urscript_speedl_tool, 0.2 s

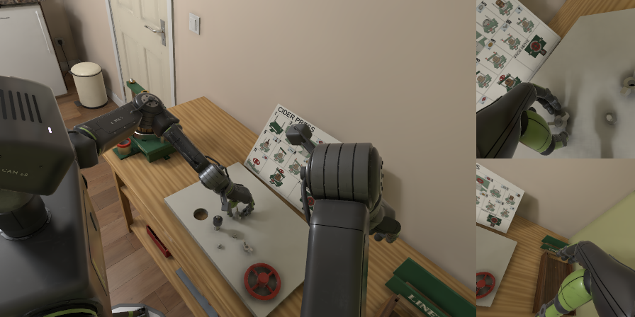R 223 393 266, 0 100 0, 90 0 43, 96, tips 15 -12 123, 21 106 124, 4 106 125, -13 107 122, -28 104 102. L 99 817 615, 0 100 1, -95 0 -30, 39, tips 15 -20 124, 24 -74 125, 6 -74 126, -10 -40 66, -21 -39 60. Base. Camera 856, 8 67 74, 99 -12 0

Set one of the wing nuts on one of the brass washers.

speedl(in_tool([0.002, 0.000, 0.000, 0.00, 0.00, 0.00]), a=5) # right
rq_move(0) # right
set_thumb([0.000, 0.000, 0.000]) # right
set_index([0.000, 0.000, 0.000]) # right
set_middle([0.000, 0.000, 0.000]) # right
set_ring([0.000, 0.000, 0.000]) # right
set_little([0.000, 0.000, 0.000]) # right
speedl(in_tool([-0.003, 0.000, 0.010, 0.00, 0.00, 0.00]), a=5) # left
rq_move(151) # left
set_thumb([0.000, 0.000, 0.000]) # left
set_index([0.000, 0.000, 0.000]) # left
set_middle([0.000, 0.000, 0.000]) # left
set_ring([0.000, 0.000, 0.000]) # left
set_little([0.000, 0.000, 0.000]) # left
set_base([0.000, 0.000, 0.00])
